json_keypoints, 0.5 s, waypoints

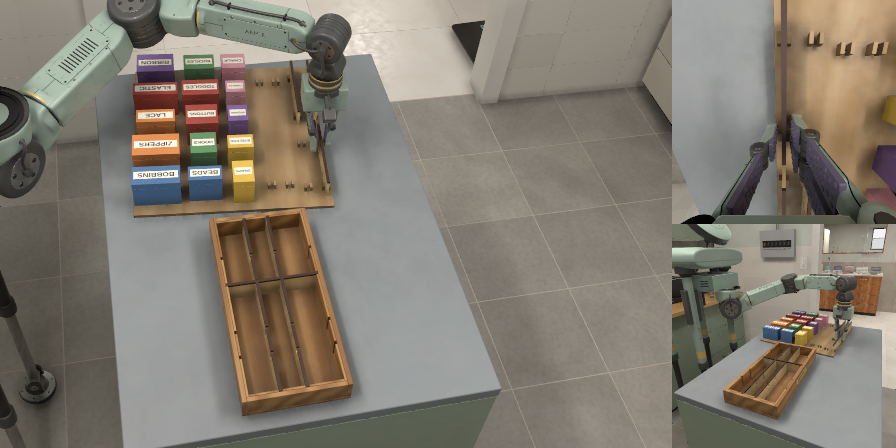R 813 69 923, 0 0 -100, -100 10 0, 15. Base. Camera 462 -1129 2136, 21 61 -76, 97 -23 8
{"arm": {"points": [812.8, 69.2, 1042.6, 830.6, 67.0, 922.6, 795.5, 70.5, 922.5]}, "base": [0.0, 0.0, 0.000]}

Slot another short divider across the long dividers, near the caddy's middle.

{"arm": {"points": [812.7, 69.2, 1042.2, 823.0, 67.8, 922.3, 803.1, 69.7, 922.2]}, "base": [0.0, 0.1, 0.000]}
